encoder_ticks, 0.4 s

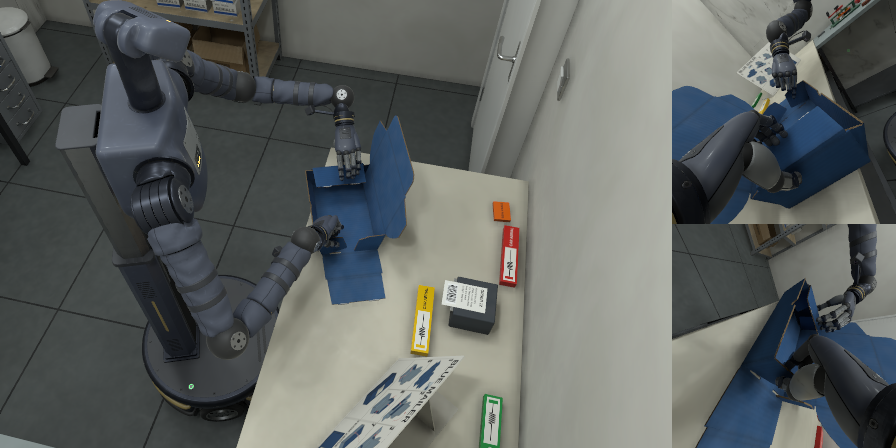R joints 16 38 -48 113 39 -46 -46, 449 -79 60, 51 -2 -86, 5 100 1, 0, tips 13 41 123, 17 52 125, 7 45 62, -10 43 56, -22 42 51. L joints 31 33 -31 74 97 -79 -84, 507 162 88, 1 -33 -94, 7 94 -33, 55, tips 16 -9 125, 21 -82 125, 2 -77 122, -12 -83 122, -27 -84 109. Torso joints 825. Base. Camera 303 -999 1437, 9 58 -81, 99 -15 1
2234,2480,1498,3332,2494,1520,1520,0,13,41,123,17,52,125,7,45,62,-10,43,56,-22,42,51,2400,2420,1697,2891,3154,1147,1087,55,16,-9,125,21,-82,125,2,-77,122,-12,-83,122,-27,-84,109,825,0,0,2048

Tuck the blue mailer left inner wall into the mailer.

2237,2474,1489,3297,2500,1534,1504,1,21,78,102,26,14,100,7,44,63,-10,43,56,-22,42,51,2403,2416,1678,2884,3129,1149,1101,40,15,-12,124,21,-83,126,4,-73,126,-12,-83,122,-27,-85,109,823,0,0,2048
